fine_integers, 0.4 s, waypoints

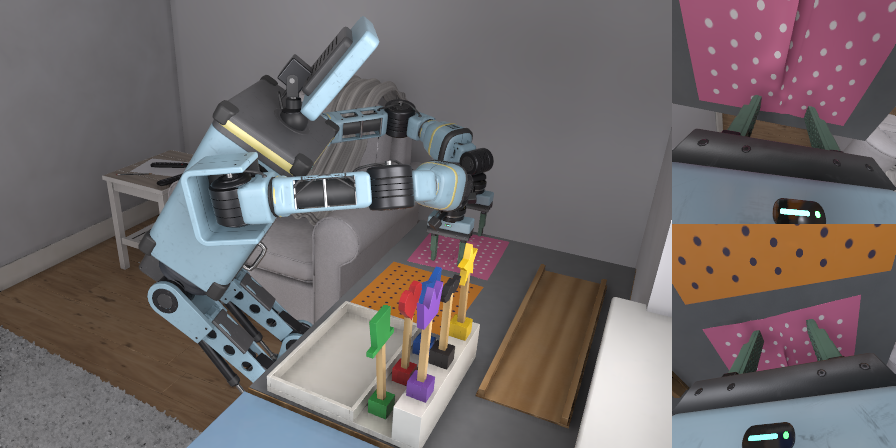R 541 56 23, -1 0 -100, -97 26 0, 61. L 596 255 24, 0 0 -100, -96 28 0, 61. Base. Camera 527 -1370 774, -18 89 -42, 98 20 1
54086,5610,2338,19118,-24857,-19,6100,59570,25520,2352,-18828,25131,80,6120,0,0,0

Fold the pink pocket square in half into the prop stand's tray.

54737,5322,860,19115,-24853,-23,6100,60306,25180,850,-18825,25140,220,6119,-16,8,1
